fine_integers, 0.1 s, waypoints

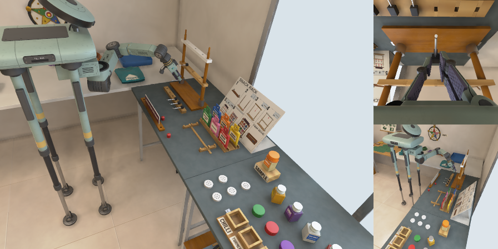R 763 53 967, 57 0 -82, 0 100 0, 17. Base. Camera 86 -1321 1772, 39 68 -62, 90 -43 9
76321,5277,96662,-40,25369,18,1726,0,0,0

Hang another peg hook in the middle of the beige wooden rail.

80722,5451,102602,-68,25251,-62,22,41,-3,-1
